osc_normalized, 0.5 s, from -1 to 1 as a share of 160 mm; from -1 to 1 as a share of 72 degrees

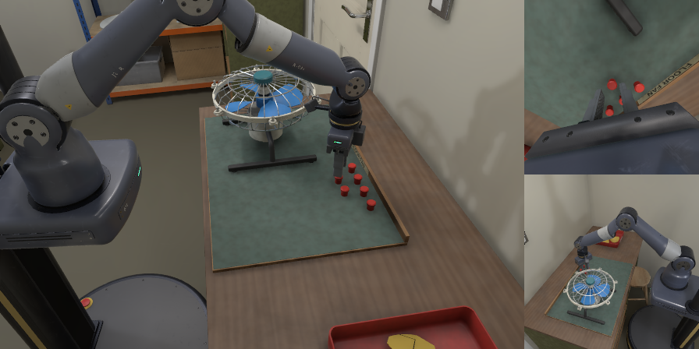R 646 90 880, 0 0 -100, 38 92 0, 31. Base. Camera 474 -633 1465, -1 77 -64, 100 -2 -4

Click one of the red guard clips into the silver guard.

[0.006, 0.001, -0.054, 0.000, 0.000, 0.000, 0.44, 0.000, 0.000, 0.000]
